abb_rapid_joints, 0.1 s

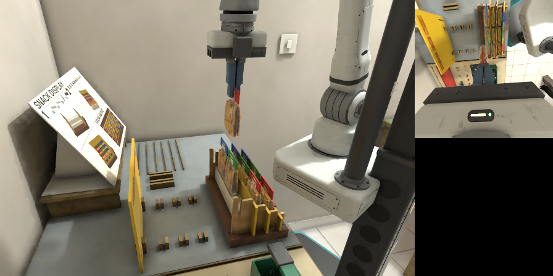R joints -85 7 97 0 75 110, 102 456 378, 1 0 -100, -43 -90 -1, 2. Torso joints 495. Base. Camera -288 836 537, 70 -55 -45, -62 -79 0
MoveAbsJ [-84.9,7.4,97.0,-0.5,75.3,110.3], vmax, fine, tool0;
g_MoveTo 2.0;
Set_torso [494.9];
Set_base [0.0,0.0,0.0];

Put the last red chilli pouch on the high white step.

MoveAbsJ [-88.0,7.6,102.3,-0.2,70.0,113.3], vmax, fine, tool0;
g_MoveTo 0.1;
Set_base [0.2,0.1,0.0];
